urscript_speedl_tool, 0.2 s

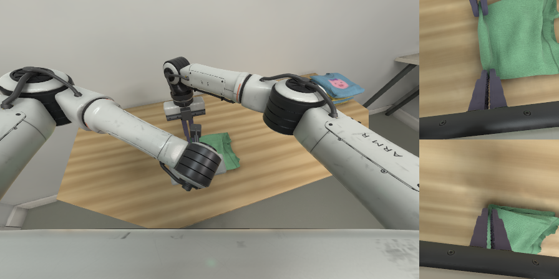R -75 455 329, 5 98 -20, 97 0 25, 7. L -41 455 192, -9 93 35, 97 0 25, 4. Base. Head 0 54. Camera 1266, 0 81 59, 100 0 0

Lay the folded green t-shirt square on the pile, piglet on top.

speedl(in_tool([-0.013, 0.010, -0.060, 0.00, -0.02, 0.00]), a=5) # right
rq_move(243) # right
speedl(in_tool([0.022, 0.012, -0.053, 0.00, 0.00, 0.00]), a=5) # left
rq_move(245) # left
set_base([0.000, 0.000, 0.00])
set_head([0.00, 0.00])
